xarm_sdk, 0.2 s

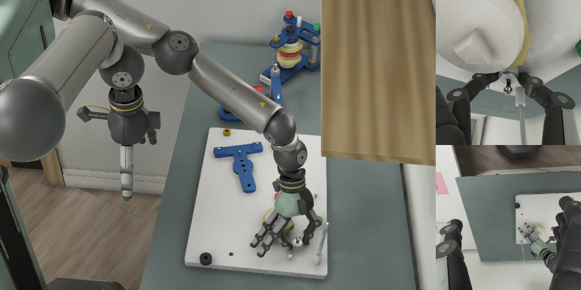R 351 -136 378, 0 0 -100, 0 100 0, 126, tips 0 -75 145, 23 74 147, 0 74 147, -23 74 147. L 695 -36 36, 15 -34 -93, 91 41 -1, 24, tips 0 22 145, 23 -103 129, 0 -20 146, -23 -103 129. Base. Camera 585 -939 1223, -6 72 -70, 100 9 0
right.set_servo_cartesian([350.7, -135.9, 378.4, 180.0, -0.1, 180.0])
right.set_gripper_position(850)
right.move_thumb(0.0, -75.3, 145.1)
right.move_index(23.0, 73.6, 146.7)
right.move_middle(0.0, 73.6, 146.7)
right.move_ring(-23.0, 73.6, 146.7)
left.set_servo_cartesian([695.4, -36.0, 35.9, -179.7, 21.9, 114.3])
left.set_gripper_position(165)
left.move_thumb(0.0, 22.0, 144.7)
left.move_index(23.0, -102.7, 129.1)
left.move_middle(0.0, -20.1, 146.5)
left.move_ring(-23.0, -102.7, 129.0)
base.move(0.0, 0.0, 0.0)

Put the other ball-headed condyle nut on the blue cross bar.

right.set_servo_cartesian([350.7, -135.7, 378.4, 180.0, -0.1, 180.0])
left.set_servo_cartesian([695.5, -36.1, 36.0, -179.7, 22.0, 114.3])
left.set_gripper_position(55)
left.move_thumb(0.0, 15.1, 142.7)
left.move_index(23.0, -100.2, 131.1)
left.move_middle(0.0, -8.6, 142.5)
left.move_ring(-23.0, -98.7, 132.0)
base.move(0.0, 0.1, 0.0)
